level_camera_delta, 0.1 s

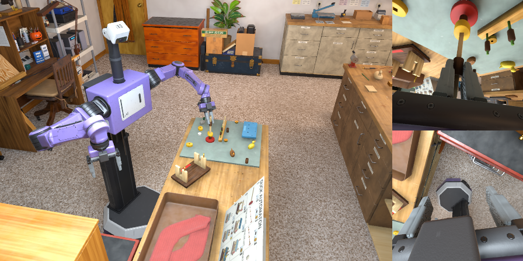R -372 796 900, 0 100 0, -91 0 -40, 94. L 81 979 1549, 20 80 -56, 94 0 34, 17. Base. Camera 1130, 0 56 83, 100 1 0

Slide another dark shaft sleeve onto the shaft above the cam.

R500500500 L499538500500500500483
